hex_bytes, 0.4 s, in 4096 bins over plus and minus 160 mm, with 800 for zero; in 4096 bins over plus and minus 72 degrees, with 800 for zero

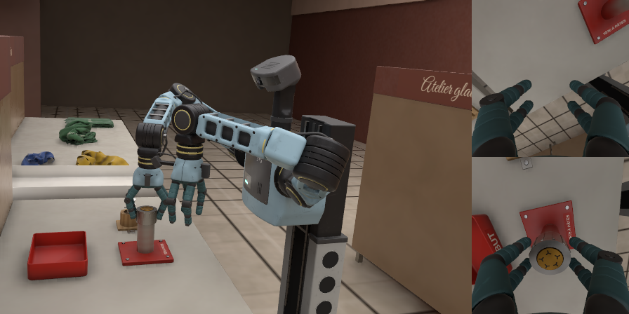R -214 455 1244, -1 100 1, 99 0 13, 55, tips 19 -36 131, 19 36 131, -19 36 131, -19 -36 131. L -86 369 1025, 0 100 0, 26 0 97, 56, tips 19 36 131, 19 -36 132, -19 -36 132, -19 36 131. Base. Camera 580, 2 22 98, 100 -8 0

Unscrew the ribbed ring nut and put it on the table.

7F98027FD7F8802D1C8158008008008008008008008008008008008008008008008008008007ED800800800800800800800800800800800800800800800
